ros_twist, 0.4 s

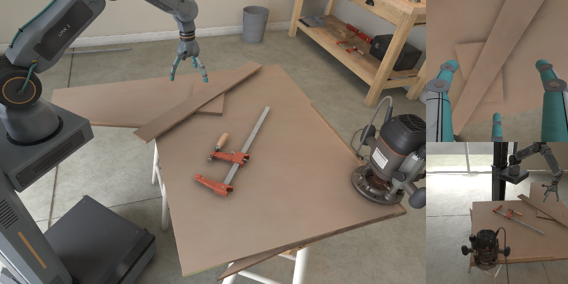R 630 -225 915, -1 -8 -100, 18 98 -8, 142, tips 0 -82 147, 71 40 147, -71 41 147. Camera -314 -840 1553, 65 34 -67, 49 -87 3

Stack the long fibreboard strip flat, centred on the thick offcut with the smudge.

twist: {linear: {x: -0.041, y: 0.018, z: 0.055}, angular: {x: 0.00, y: 0.00, z: 0.00}}
gripper: {position: 0.142}
thumb: {thumb_x: 0.000, thumb_y: 0.000, thumb_z: 0.000}
index: {index_x: 0.000, index_y: 0.000, index_z: 0.000}
middle: {middle_x: 0.000, middle_y: 0.000, middle_z: 0.000}
